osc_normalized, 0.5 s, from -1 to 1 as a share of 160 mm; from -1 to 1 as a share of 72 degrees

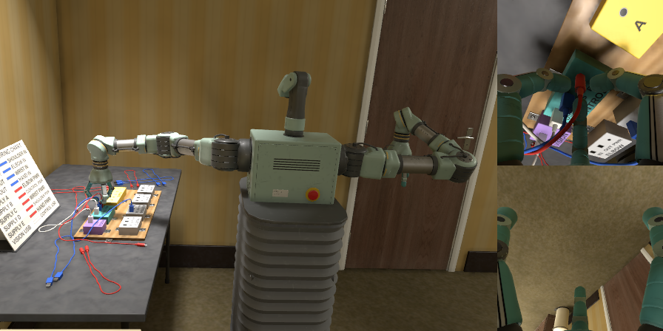R 232 -474 274, 0 0 -100, 100 0 0, 142, tips 0 -82 147, 71 41 147, -71 41 147. L 362 714 71, 0 1 -100, 86 -51 0, 25, tips 0 21 133, 17 -10 132, -17 -10 132. Base. Camera -1247 273 719, 96 -10 -27, -8 -99 7

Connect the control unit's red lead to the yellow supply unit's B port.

[0.001, 0.000, 0.000, 0.000, 0.000, 0.000, -1.00, 0.000, 0.000, 0.000, 0.000, 0.000, 0.000, 0.000, 0.000, 0.000, -0.187, -0.126, 0.581, -0.067, -0.001, -0.144, 0.04, 0.000, 0.133, 0.080, 0.121, -0.069, 0.084, -0.122, -0.074, 0.081, 0.000, 0.000, 0.000]
